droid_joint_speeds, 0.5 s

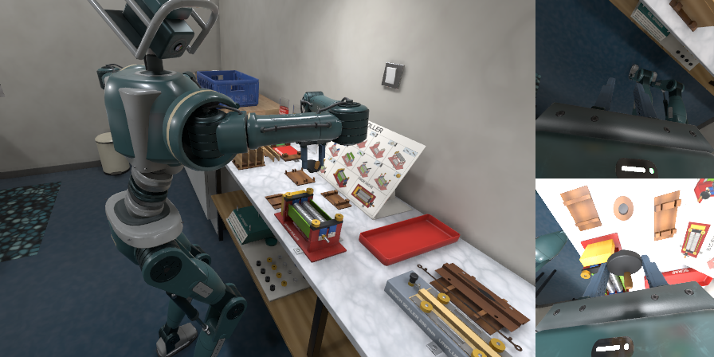R joints 97 38 -98 100 -88 95 -15, 459 -192 177, -4 -18 -98, 97 -25 1, 56. L joints 92 96 -90 139 -89 91 -130, 272 350 175, 1 0 -100, 13 -99 0, 34. Torso joints 401. Base. Camera -242 -773 597, 57 67 -48, 77 -63 4

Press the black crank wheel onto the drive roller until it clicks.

[-0.21, 1.48, 0.21, 0.53, 0.45, -0.75, -1.01, 0.58, 0.00, 0.00, 0.00, 0.00, 0.00, 0.00, 0.00, 0.69, 0.000, 0.000, 0.000, 0.000]
